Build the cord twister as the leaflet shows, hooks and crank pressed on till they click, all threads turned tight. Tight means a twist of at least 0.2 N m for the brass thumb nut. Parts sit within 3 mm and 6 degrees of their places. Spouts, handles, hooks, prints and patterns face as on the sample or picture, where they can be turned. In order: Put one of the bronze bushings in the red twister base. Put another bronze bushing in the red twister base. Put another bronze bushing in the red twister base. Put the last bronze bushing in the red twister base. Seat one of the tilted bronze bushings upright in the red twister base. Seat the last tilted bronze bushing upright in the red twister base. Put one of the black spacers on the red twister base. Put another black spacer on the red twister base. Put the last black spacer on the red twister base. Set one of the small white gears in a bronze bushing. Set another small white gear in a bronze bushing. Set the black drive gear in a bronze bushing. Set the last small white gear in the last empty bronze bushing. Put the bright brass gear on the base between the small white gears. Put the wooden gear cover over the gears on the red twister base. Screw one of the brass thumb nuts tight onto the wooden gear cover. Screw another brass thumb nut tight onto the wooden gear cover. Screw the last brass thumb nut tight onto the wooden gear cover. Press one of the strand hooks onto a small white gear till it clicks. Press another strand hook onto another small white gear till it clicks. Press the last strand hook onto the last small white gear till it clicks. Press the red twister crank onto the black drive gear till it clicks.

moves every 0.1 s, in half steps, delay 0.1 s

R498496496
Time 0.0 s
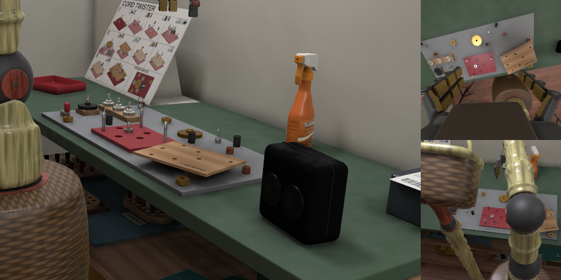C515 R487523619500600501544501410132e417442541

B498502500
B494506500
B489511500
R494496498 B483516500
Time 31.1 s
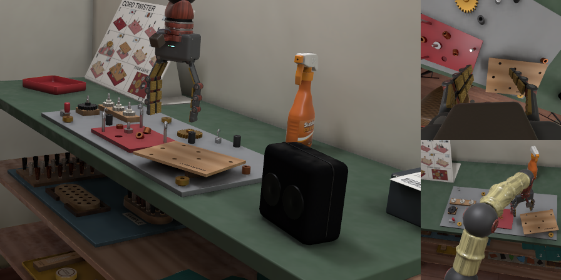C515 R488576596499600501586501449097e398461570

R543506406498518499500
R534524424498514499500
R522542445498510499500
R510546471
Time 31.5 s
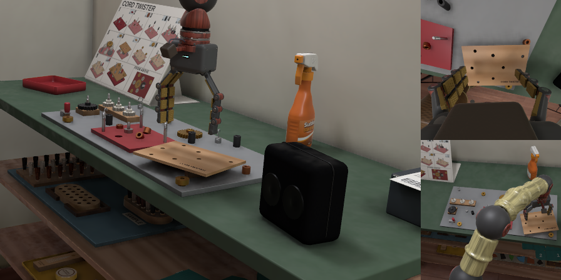C515 R497580577499600501579501439118e404464563

R501538491
R497518501
hold
hold
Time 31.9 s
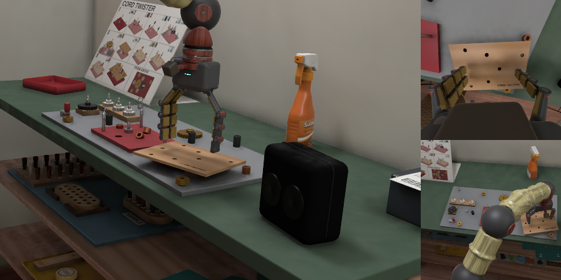C515 R498587575500600500579500438118e408467562

hold
hold
hold
R496496502
R495496504
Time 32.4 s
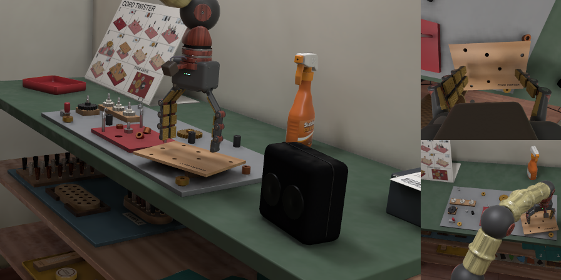C515 R498587575500600500579500438118e407467562

hold
hold
hold
R500516500
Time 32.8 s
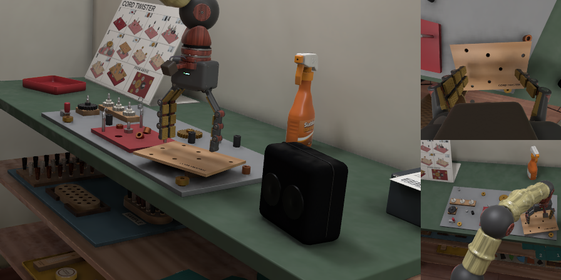C515 R498587576500600500579500438118e407467562

R500532500
R498534499
R496524499
R492518497
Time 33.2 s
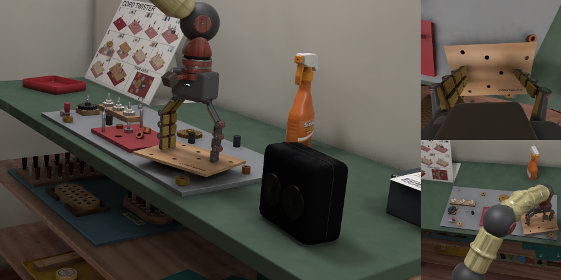C515 R499593576500600500579500438118e410469562

R491516499500504500500
R491518499500516500500
R491518499499530502500
R494518498499536502500
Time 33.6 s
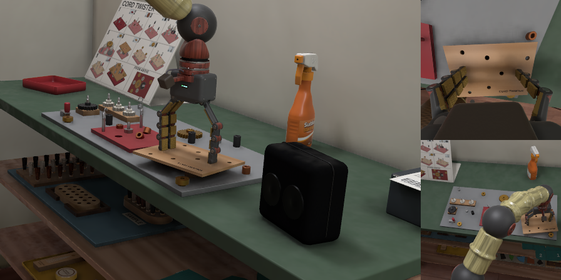C515 R498594575501600500574500432119e410469562

R496518499499536502500
R493518500499522502500
R489518498499508502500
hold
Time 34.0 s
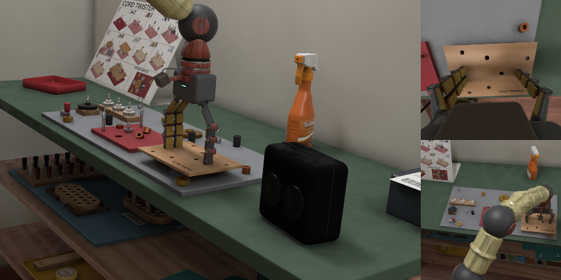C515 R498594576501600500559500419119e410470562

hold
hold
R489516498
R489500498
R492482497499502502490
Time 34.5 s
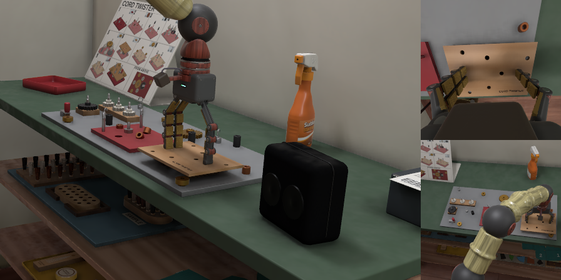C515 R498594576501600500559500419119e410469562

R508460498500502500490
R530446498500500500460
R556462499500500500460
R563486499
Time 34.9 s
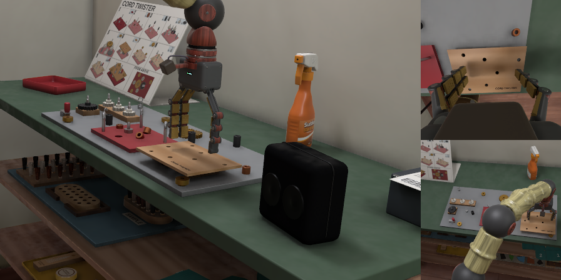C515 R502586575500600500558500419117e409468562

R536500500500500500460
R507498500500500500460
R493492500499500497460
R493492500499500497460
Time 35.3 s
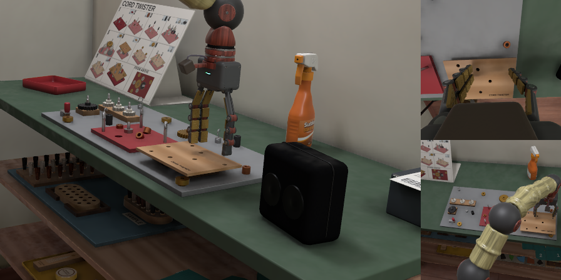C515 R510586575499600500558501419087e415472562

R494496501500500500460
R499500502500500500460
R500500500500500500466
hold
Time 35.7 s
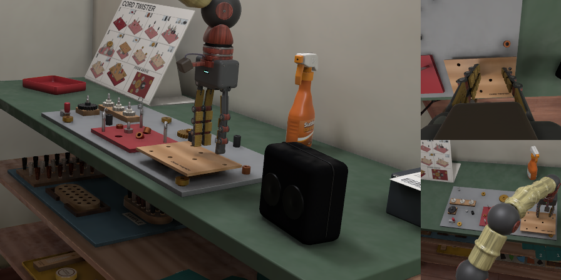C515 R509586575500600500558500419051e415472562

hold
hold
R514498500
R536498500
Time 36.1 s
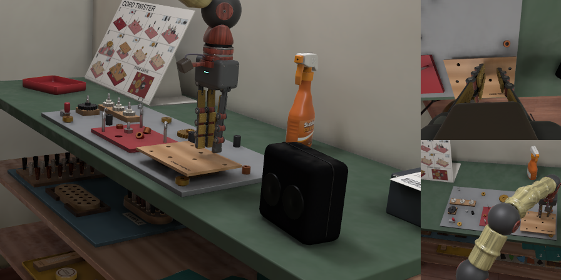C515 R510586575500600500558500419030e415472562

R559498501
R572500500
R568508499
R553516499
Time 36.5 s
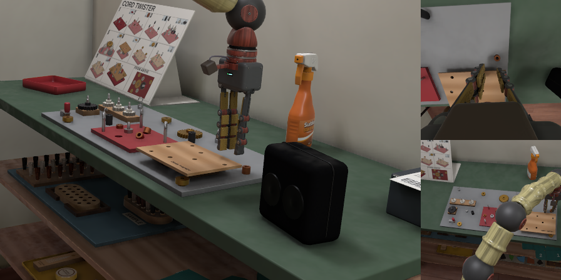C515 R523586575499600500558500419030e424480563

R527520499
R507518500
R497510501
hold
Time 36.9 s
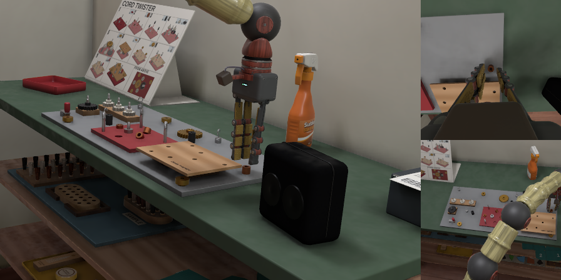C515 R529591575499600500558500419030e430487563

hold
R499506502
R501516503
R499518502
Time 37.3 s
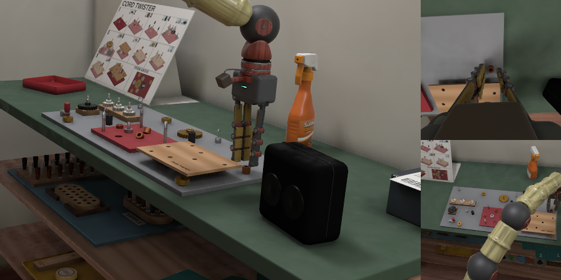C515 R530593575500600500558500419030e431488563

R497512501499500497478
R497504501
R494500501500500500500
hold
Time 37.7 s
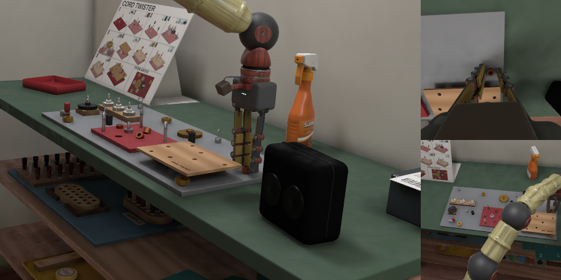C515 R530596575501600500558499419030e431489563

R497498501
hold
hold
hold
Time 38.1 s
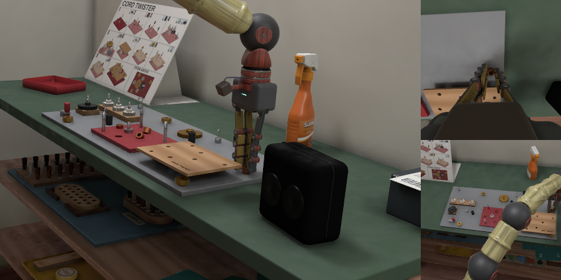C515 R530596575500600500558500419017e432489563

hold
hold
hold
R494494501
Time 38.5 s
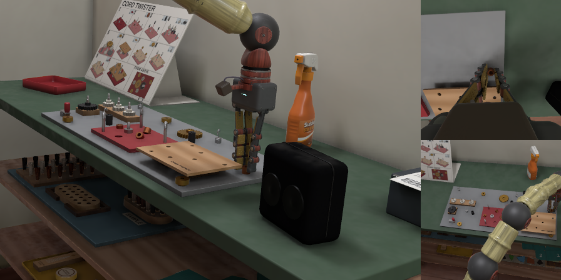C515 R530596575500600500558500419016e432489563

hold
hold
hold
hold
R497480501
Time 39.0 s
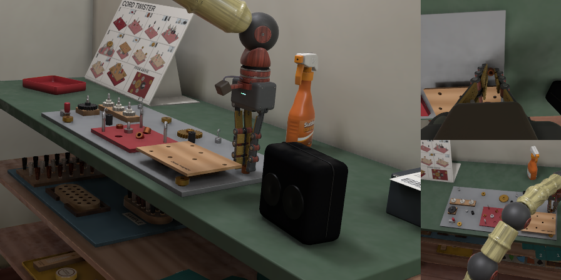C515 R529596575500600500558500419016e431489563

R497462501
R496436502
R489424505
R476418515
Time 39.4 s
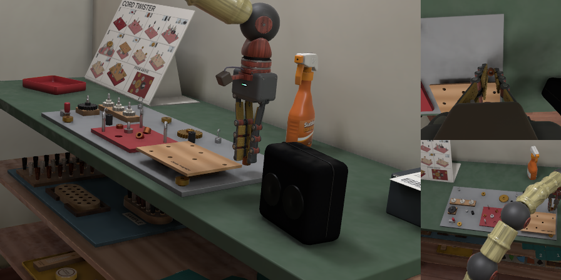C515 R529589575500600500558500419016e429486563

R456426526
R437446540
R422468549500498500500
R414488554
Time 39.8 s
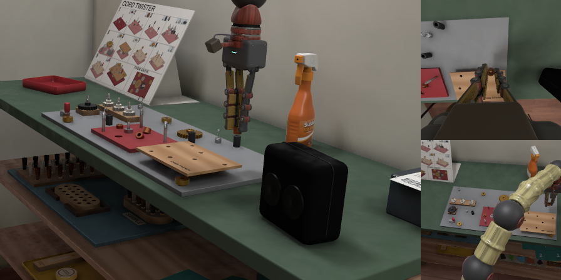C515 R521574581501600500558500419016e420476565

R413494555
R413498555501498503500
R414496554
R413496552501498503500
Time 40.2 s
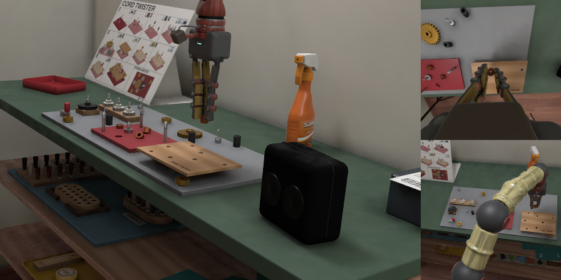C515 R503573593501600500559499419016e407466569

R413496552
R413496552500498500500
R414494554500498500500
R414496554502498501500
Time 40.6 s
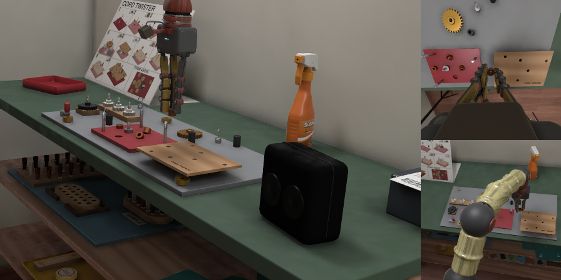C515 R484573605501600500560499420016e394459572

R415496552
R416500550501498503500
R420506548
R432522541502498501500
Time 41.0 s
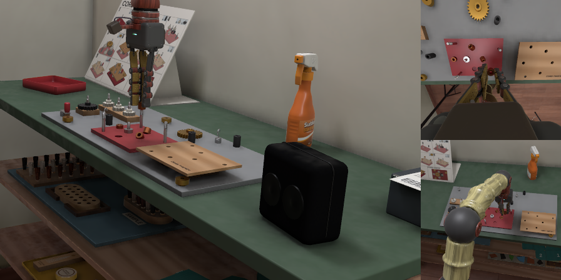C515 R466573617501600499561499421016e383455574

R446538531502498501500
R465552517
R483554508
R492546502
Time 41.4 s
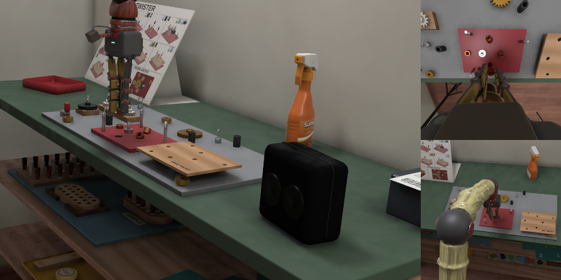C515 R454581624501600499562499422016e380456577

R497534498
R498514496
R498502496
hold
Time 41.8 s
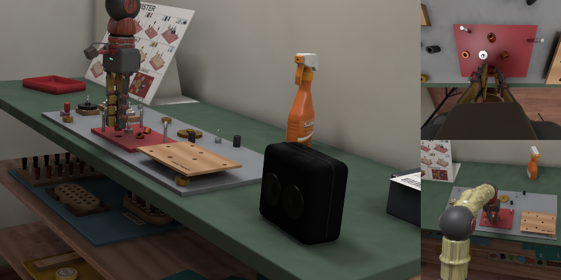C515 R453590625500600500562500422016e383458579

hold
hold
hold
R501496496
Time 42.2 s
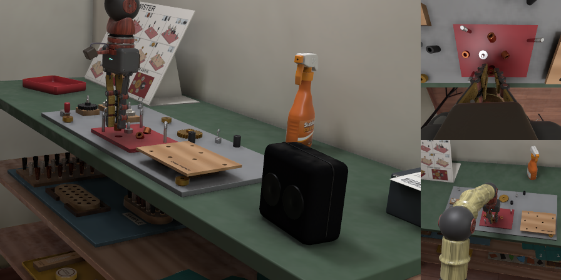C515 R453590625500600500562500422016e383458579

R502496494
hold
hold
hold
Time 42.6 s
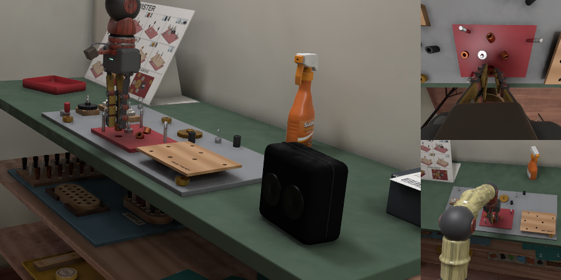C515 R453590624500600500562500422016e383458579

R499498497
R499502497
R501506496
R501506496
R498506496
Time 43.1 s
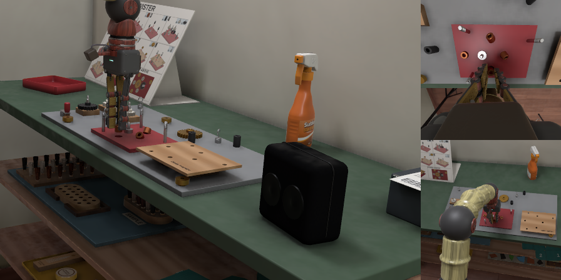C515 R454591624500600500562500422016e383458579

R497506498
R497506498
R499506497
R499506497
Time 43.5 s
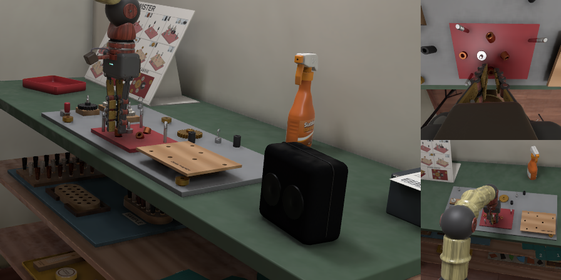C515 R453593624500600500562500422016e384459579

R499506497
R499510497
R499498497
hold
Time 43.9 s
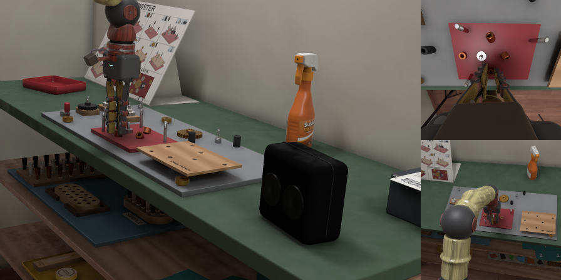C515 R454593624500600500562500422016e385459580

hold
R498496496
hold
hold
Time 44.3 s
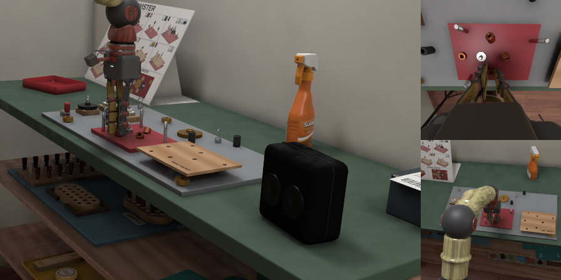C515 R454594625500600500562500422016e384459580

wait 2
R499498497
R498498496
R498500496
hold
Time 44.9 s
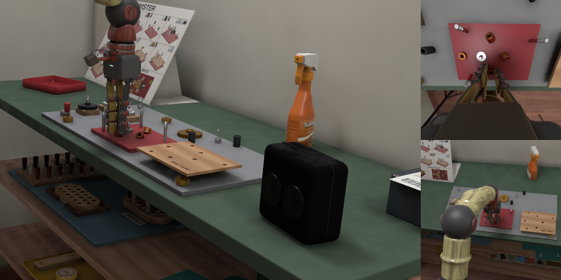C515 R454593624500600500562500422016e384459580

R498502496
R498506496
hold
R497500498
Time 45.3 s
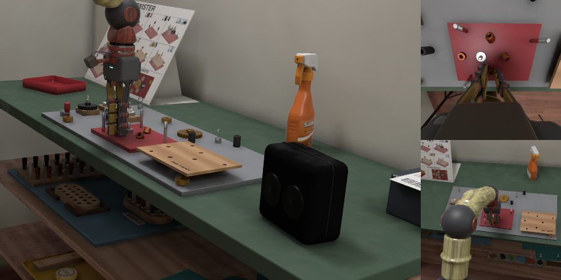C515 R454595624501600500562500422016e385460580

hold
hold
R498496496500500500510
hold
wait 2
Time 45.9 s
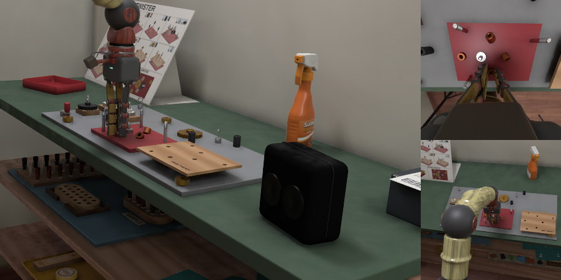C515 R454595625501600500562499422016e385460580

hold
hold
hold
R499478497
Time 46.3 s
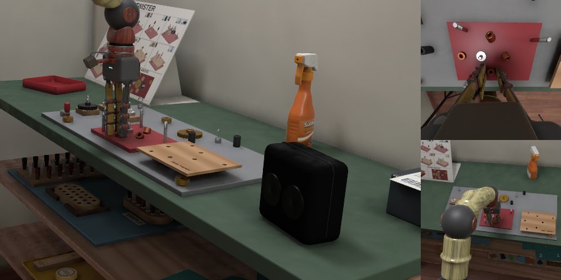C515 R453595624501600500562499422026e385460580

R501454498502498501504
R508432506502494501500
R522420514500488500500
R546436533500462500500
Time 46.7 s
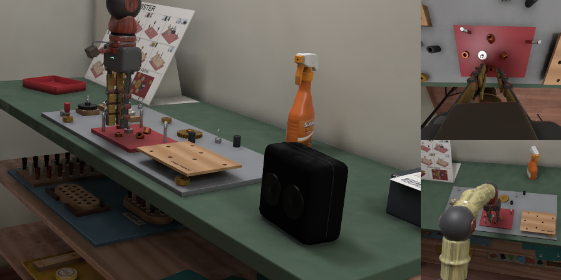C515 R454587625500600500564500423026e382457578

R566468549499434502500
R566510549499430502500
R552542537500444500500
R527548518501468498500
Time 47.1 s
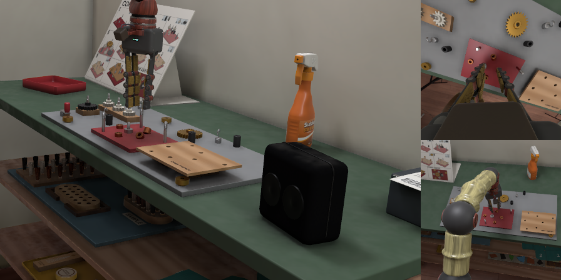C515 R466579634500600499588500453030e389461583

R508538503
R498520496
hold
hold
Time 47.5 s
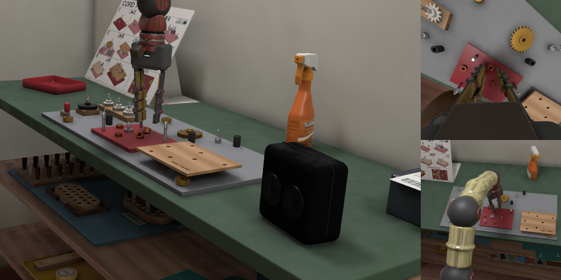C515 R470588637500600500594500466030e394465587

hold
hold
hold
R498510496496500502496
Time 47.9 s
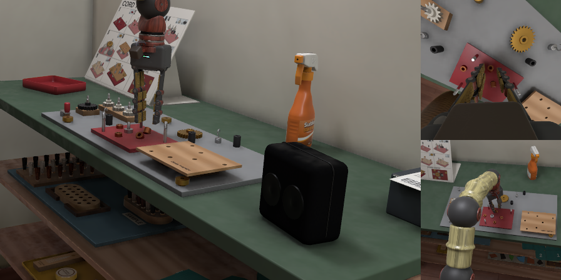C515 R470588637500600500594500466030e395465587

R498522499492500504500
R498526499493500503500
R498520499
R498510496500500500487
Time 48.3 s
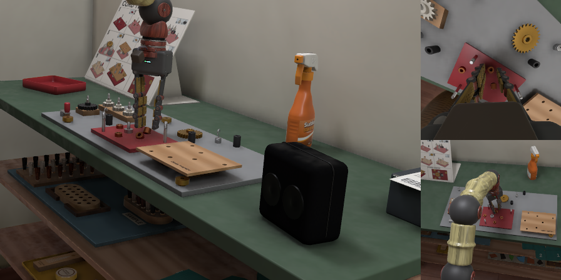C515 R470593637498600496594500466026e397468590

hold
R498498496
hold
hold
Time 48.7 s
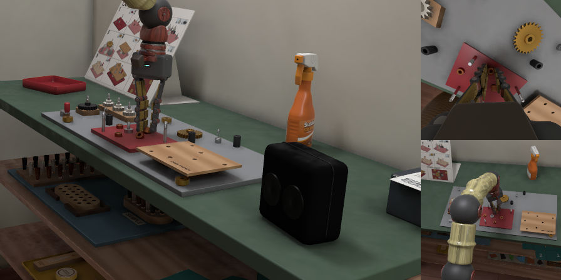C515 R470594637498600495594500466018e398469590

R499498497500500500495
R499496497
R501486498503500499500
R503476499507500497500
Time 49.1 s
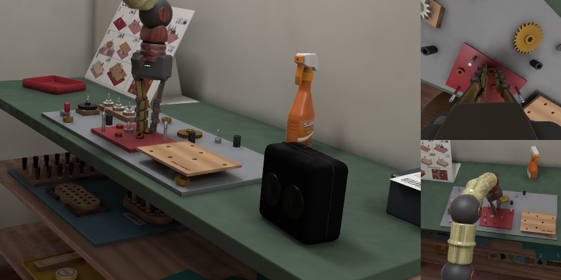C515 R470594637498600495594500466017e398469590

R508478491519500493500
R513488480528500490500
R517494475532500488500
R520496477532500488500
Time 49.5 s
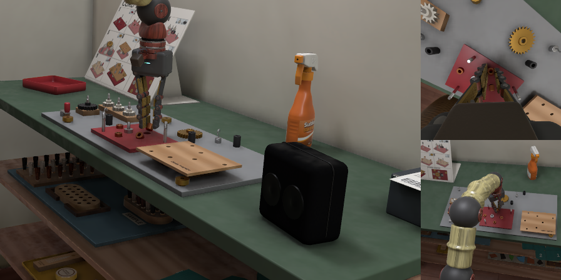C515 R472591636503600507594500466017e395465584

R514504486524500489500
R508510491514500493500
R502508497507500497500
hold
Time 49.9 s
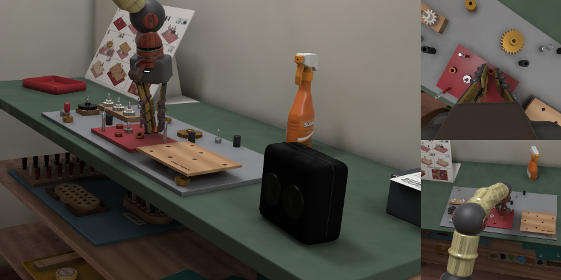C515 R475592633510596525594499466017e393463578

hold
R498498496500500500513
hold
hold
hold
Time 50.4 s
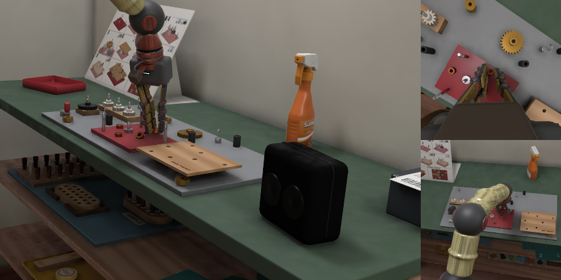C515 R476593633510596526594499466017e393463577

hold
hold
hold
hold
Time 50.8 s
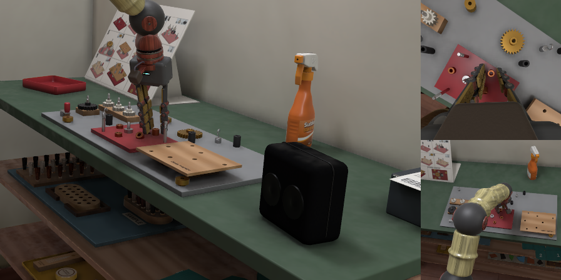C515 R476593633510596526594499466030e393464577

R498496499497500501500
R498496499487500506500
R499496497473500511500
R501494498465500513500
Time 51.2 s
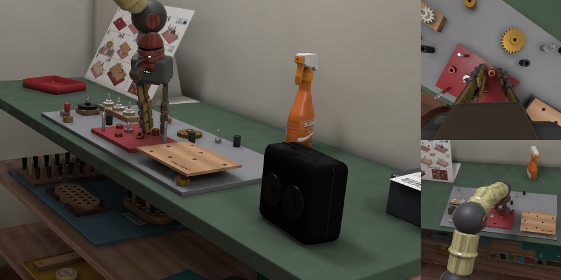C515 R475593633507598519594500466030e394464579

R499494497466500511500
R499494497478500507500
hold
hold
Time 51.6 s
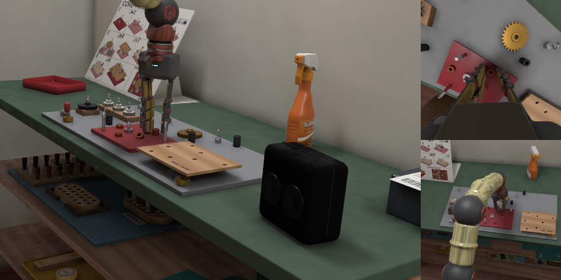C515 R476593633500600500594500466030e399468586

hold
hold
R500500500500500500478
R500502500
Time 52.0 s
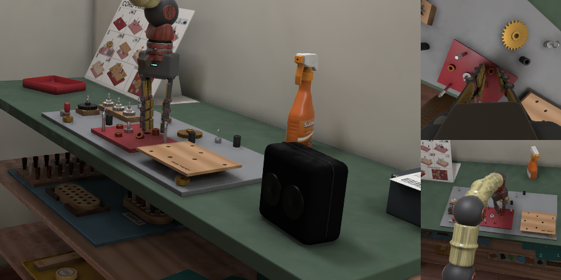C515 R476592633500600500594500466030e399468586

hold
hold
hold
hold
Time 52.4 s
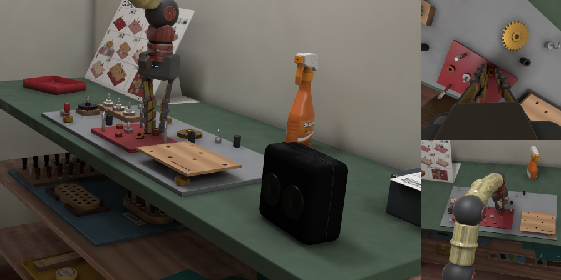C515 R476593633500600500594500466017e399468587

hold
hold
R497486498
R493478500
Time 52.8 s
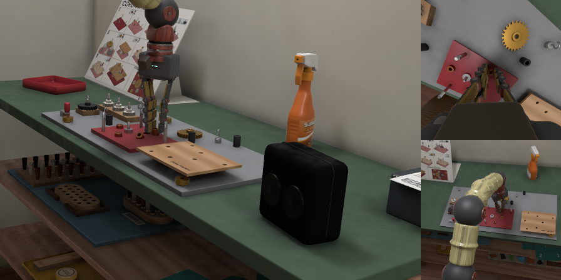C515 R476593633500600500594500466016e399468587

R484482506
R475494510
R475498510
R480498508
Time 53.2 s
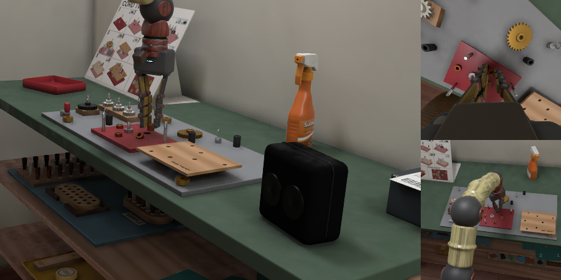C515 R472591635500600500594500466016e396466587

R488496504502500501500
hold
hold
hold
